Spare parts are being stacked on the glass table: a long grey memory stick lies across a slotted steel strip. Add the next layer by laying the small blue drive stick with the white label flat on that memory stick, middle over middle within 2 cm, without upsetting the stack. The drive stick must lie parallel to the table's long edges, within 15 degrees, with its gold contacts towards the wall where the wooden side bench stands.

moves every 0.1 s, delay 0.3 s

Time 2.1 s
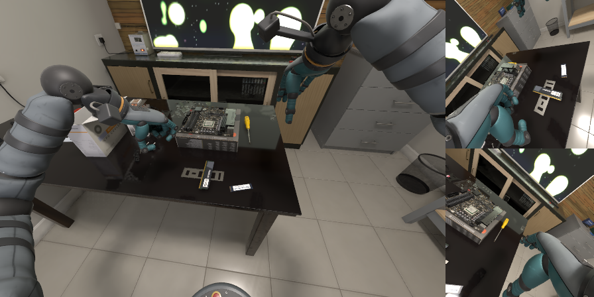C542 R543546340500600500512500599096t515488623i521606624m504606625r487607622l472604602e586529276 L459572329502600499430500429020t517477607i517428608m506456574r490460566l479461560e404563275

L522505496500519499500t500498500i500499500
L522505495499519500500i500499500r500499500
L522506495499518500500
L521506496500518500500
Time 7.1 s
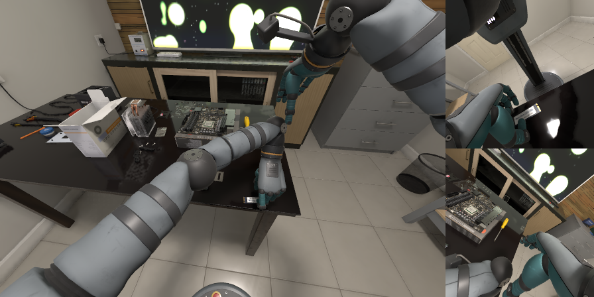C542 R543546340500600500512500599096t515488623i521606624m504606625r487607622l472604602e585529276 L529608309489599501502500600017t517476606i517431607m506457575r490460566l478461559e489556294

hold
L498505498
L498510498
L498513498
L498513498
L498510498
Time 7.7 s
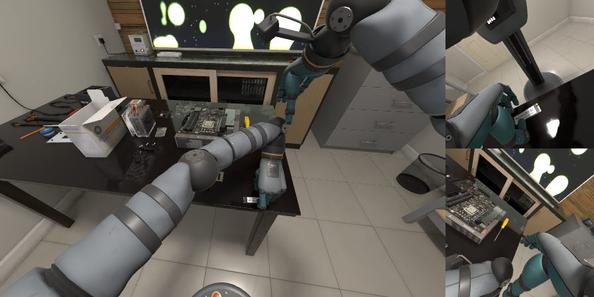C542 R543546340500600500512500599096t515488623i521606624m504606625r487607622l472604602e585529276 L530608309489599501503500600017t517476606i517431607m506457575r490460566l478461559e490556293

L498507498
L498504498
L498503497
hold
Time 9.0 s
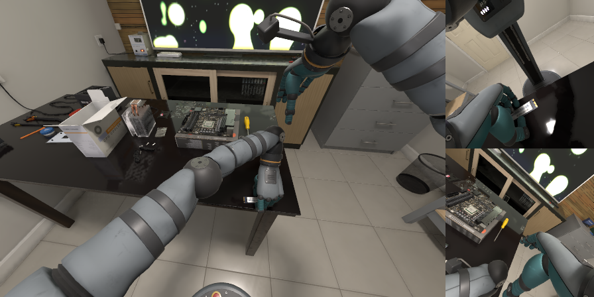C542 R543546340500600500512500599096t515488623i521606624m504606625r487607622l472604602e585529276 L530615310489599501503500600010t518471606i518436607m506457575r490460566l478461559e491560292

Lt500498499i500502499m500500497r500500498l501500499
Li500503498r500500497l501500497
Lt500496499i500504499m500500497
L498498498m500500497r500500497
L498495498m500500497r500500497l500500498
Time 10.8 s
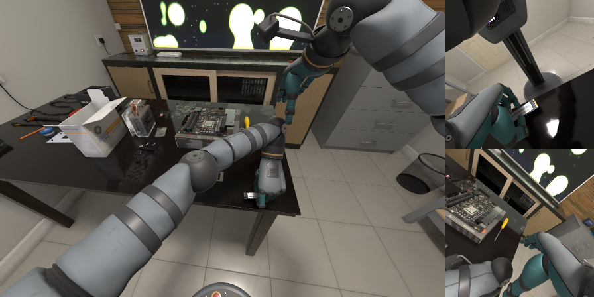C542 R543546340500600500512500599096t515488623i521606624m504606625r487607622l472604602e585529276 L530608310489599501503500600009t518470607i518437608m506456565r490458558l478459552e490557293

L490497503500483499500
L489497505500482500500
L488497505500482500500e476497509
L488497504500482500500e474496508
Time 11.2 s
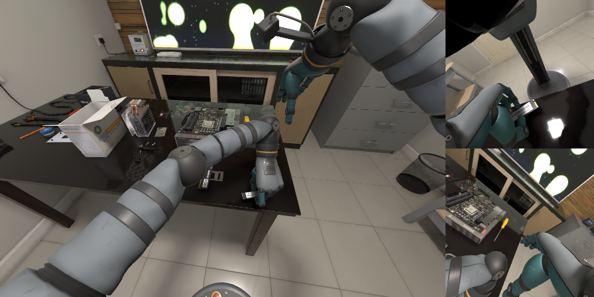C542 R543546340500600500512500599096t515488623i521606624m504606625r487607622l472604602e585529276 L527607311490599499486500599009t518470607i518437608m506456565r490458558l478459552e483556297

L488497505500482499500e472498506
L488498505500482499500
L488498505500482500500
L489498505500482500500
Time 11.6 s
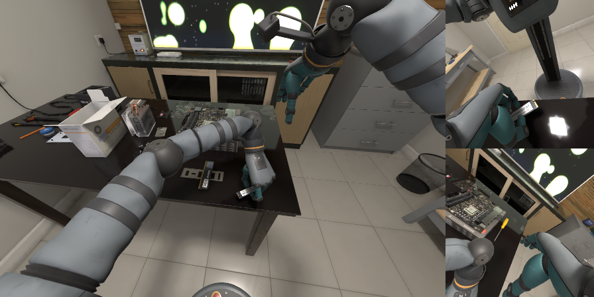C542 R543546340500600500512500599096t515488623i521606624m504606625r487607622l472604602e586529276 L523606313490599496459500591009t518470607i518437608m506456565r490458558l478459552e471555301

L489498505500482500500
L488498505500482500500
L488498505500482500500
L489498505500482499500
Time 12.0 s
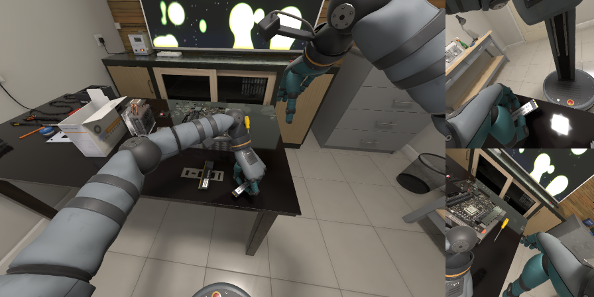C542 R543546340500600500512500599096t515488623i521606624m504606625r487607622l472604602e586528276 L519605315492599494438500579009t518470607i518437608m506456565r490458558l478459552e458555302

L489499506500482499500
L488499506500482500500
L489498505500482500500
L489498505500482500500
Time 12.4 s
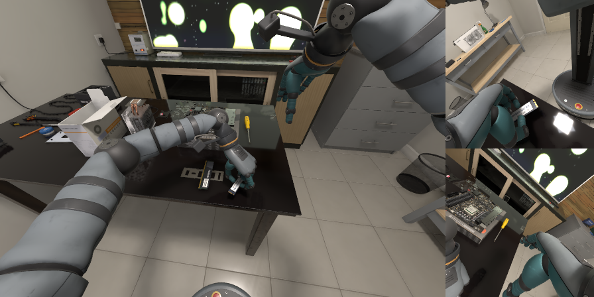C542 R543546340500600500512500599096t515488623i521606624m504606625r487607622l472604602e586528276 L514604318494599491417500555009t518470607i518437608m506456565r490458558l478459552e447556301

L489499505500482500500
L489499505500482500500
L489499505500482500500
L489499505501482500500
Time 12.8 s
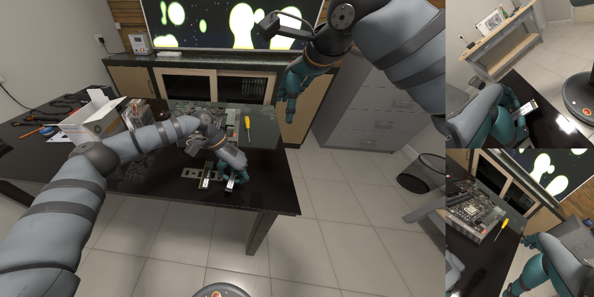C542 R543546340500600500512500599096t515488623i521606624m504606625r487607622l472604602e586528276 L509604321497599490405500530009t518470607i518437608m506456565r490458558l478459552e436556299

L489499505500482500500
L489499505500482500500e484494492
L489500505500482500500
L490499505500482500500
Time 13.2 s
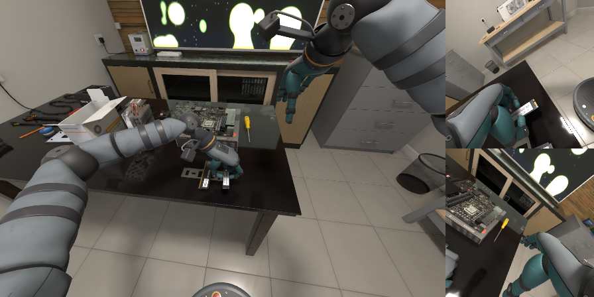C542 R543546340500600500512500599096t515488623i521606624m504606625r487607622l472604602e586528276 L505603324500599490400500506009t518470607i518437608m506456565r490458558l478459552e427555295

L490500505500482500500t499498498i501505497r499499499
L489500505500482500500
L489500505500482500500
L490500505500482500500
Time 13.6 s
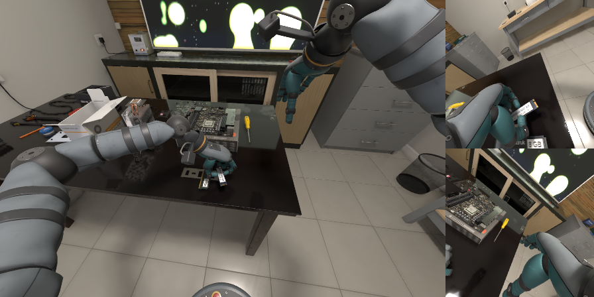C542 R543546340500600500512500599096t515488623i521606624m504606625r487607622l472604602e586528276 L500603327503599490403500475009t518470607i518437608m506456565r490458558l478459552e420553291

L490500505500482500500
L490501505500482501500
L489502505500482501500
L490502505500482500500e495496496
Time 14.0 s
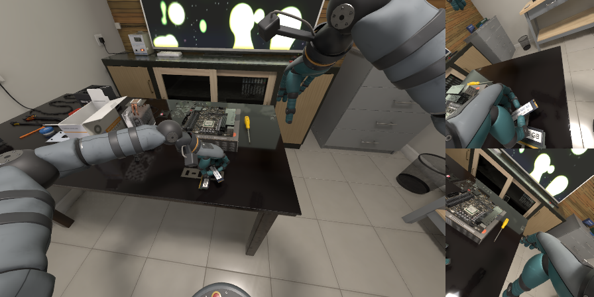C542 R543546340500600500512500599096t515488623i521606624m504606625r487607622l472604602e586528276 L495604329506599491414500449009t518470607i518437608m506456565r489458557l478459552e415551288

L490503504500482500500e495496496
L491504504500481500500
L491506504500481500500
L493508503500482500500
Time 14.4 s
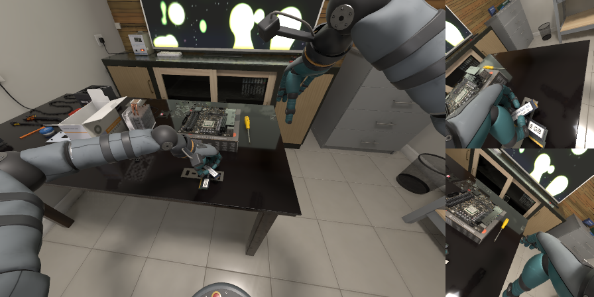C542 R543546340500600500512500599096t515488623i521606624m504606625r487607622l472604602e586529276 L491605332508599493431500428009t518470607i518437608m506456565r489458557l478459552e412550285

L495510501500482500500
L498509500500482500500
L500508499500482500500
L500505499500485500500
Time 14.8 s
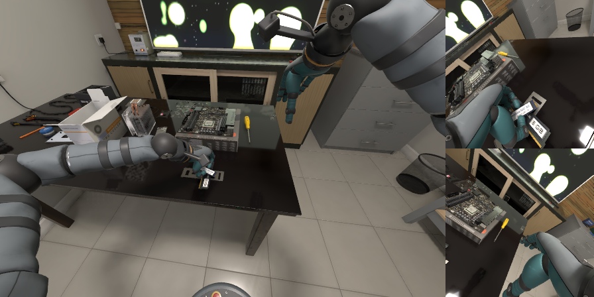C542 R543546340500600500512500599096t515488623i521606624m504606625r487607622l472604602e586528276 L487608334509599495454500411009t518470607i518437608m506456565r489458557l478459552e411550284

L500504499500488500500
L500502499500491500500
L500501499500494500500
L501501499500497500500
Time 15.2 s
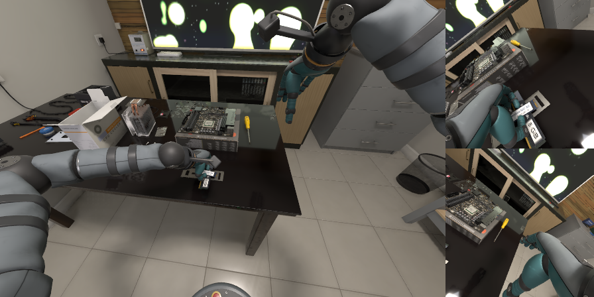C542 R543546340500600500512500599096t515488623i521606624m504606625r487607622l472604602e586528276 L486611334510599498477500403009t518470607i518437608m506456565r489458557l478459552e413553286

L501501499500498500500
hold
hold
hold
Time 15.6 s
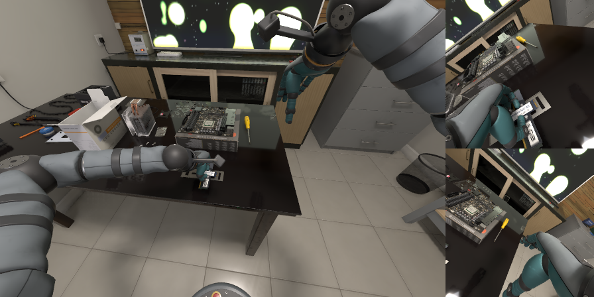C542 R543546340500600500512500599096t515488623i521606624m504606625r487607622l472604602e586528276 L487612334511599498485500401009t518470607i518437608m506456565r489458557l478459552e414554287

hold
L500499498
hold
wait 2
Lt499499499i500503499
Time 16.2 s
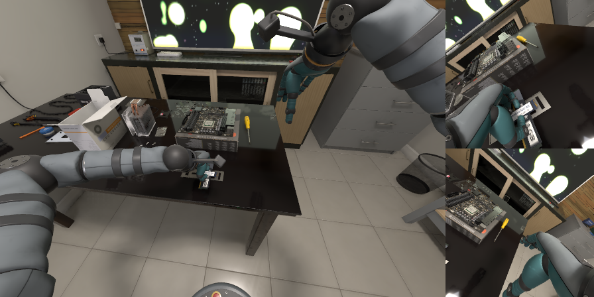C542 R543546340500600500512500599096t515488623i521606624m504606625r487607622l472604602e586528276 L487612334511599499486500401009t518470607i518437608m506456565r489458557l478459552e415554287

L500499499t500501500i500501500
Li500499500
Lt500502500i500498500
Lt500502500i500496500
Lm500501505r500500503l500501503
Lm500500506r500500504
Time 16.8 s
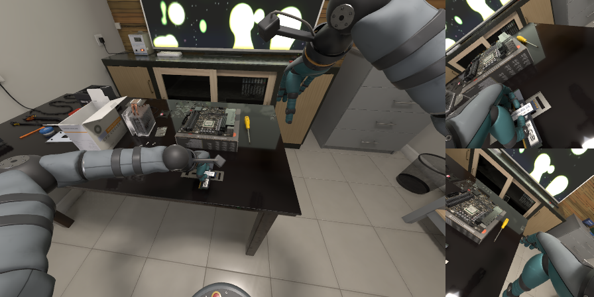C542 R543546340500600500512500599096t515488623i521606624m504606625r487607622l472604602e586528276 L486612334511599499486500401009t518471607i518437608m506456565r489458557l478459552e414554287

Lm500500506r500500504l501502505
L500499499m500500505r500500503l501501504
Lr501502504l501501503
L500497499
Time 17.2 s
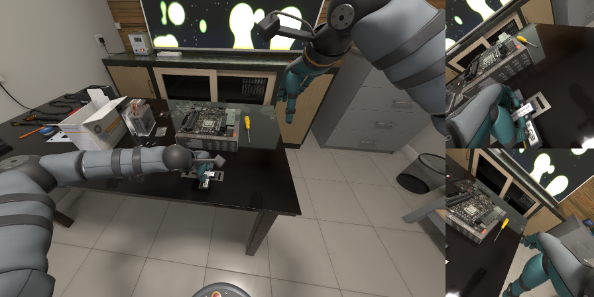C542 R543546340500600500512500599096t515488623i521606624m504606625r487607622l472604602e586528276 L486612334511599499486500401013t518473607i518434608m506456569r490458560l478459554e414554287

L500496499m500500501r500501503l500500502
L500493498
L500489498
L497483498
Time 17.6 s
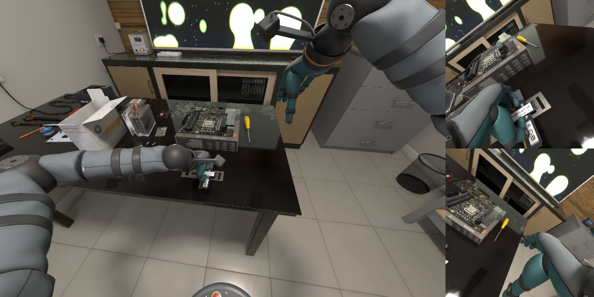C542 R543546340500600500512500599096t515488623i521606624m504606625r487607622l472604602e586528276 L486611334511599499486500401013t518473607i518434608m506456573r490459564l479461558e414554287

Re499500501 L492476497e494486495
L483470495
R500499498 L472467492
L464468490
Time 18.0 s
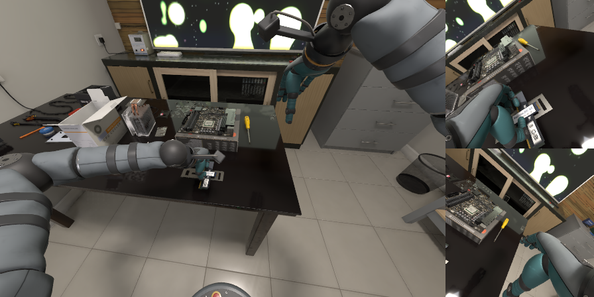C542 R543546340500600500512500599096t515488623i521606624m504606625r487607622l472604602e586528276 L486606334511599499486500401013t518473607i518434608m506456574r490459566l478461560e413552286

L460472489
L461478489
L466485491
L474490493
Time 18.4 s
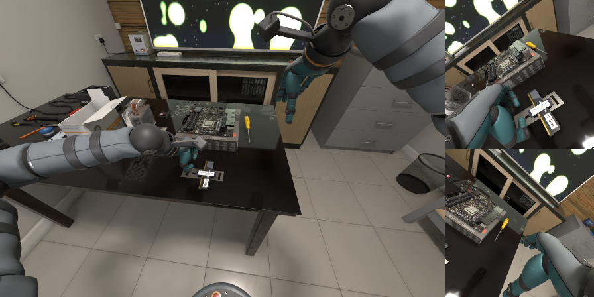C542 R543546339500600500512500599096t515488623i521606624m504606625r487607622l472604602e586528276 L474593331511599499486500401013t518473607i518433608m506456574r490459566l478461560e404546277

L482493495
L490495496
hold
L500499499
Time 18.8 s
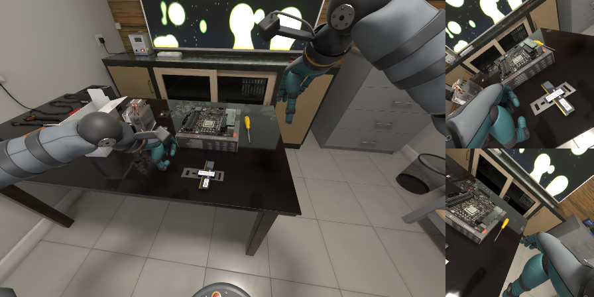C542 R543546340500600500512500599096t515488623i521606624m504606625r487607622l472604602e586528276 L460586327511599499486500401013t518473607i518433608m506456574r490459566l478461560e396546264

hold
hold
hold
hold
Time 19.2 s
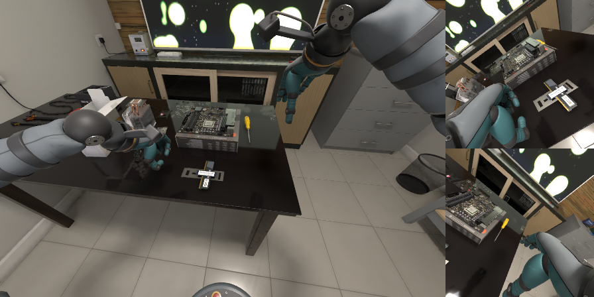C542 R543546340500600500512500599096t515488623i521606624m504606625r487607622l472604602e586528276 L457584327511599499486500401013t518473607i518433608m506456574r490459566l478461560e395547261

hold
hold
hold
hold
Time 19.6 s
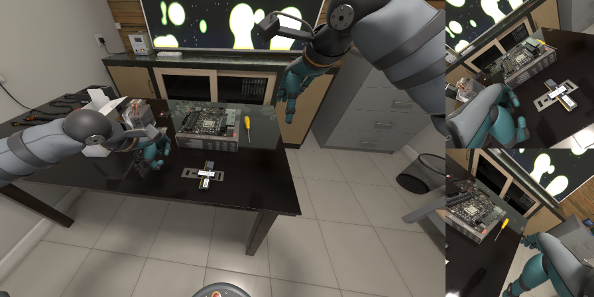C542 R543546340500600500512500599096t515488623i521606624m504606625r487607622l472604602e586528276 L457584327511599499486500401013t518473607i518433608m506456574r490459566l478461560e395547261

hold
hold
hold
hold
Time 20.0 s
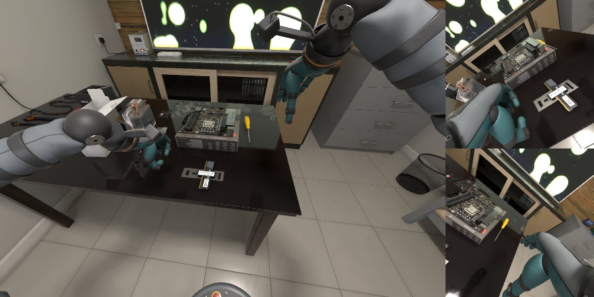C542 R543546340500600500512500599096t515488623i521606624m504606625r487607622l472604602e586528276 L457584327511599499486500401013t518473607i518433608m506456574r490459566l478461560e395547261

done
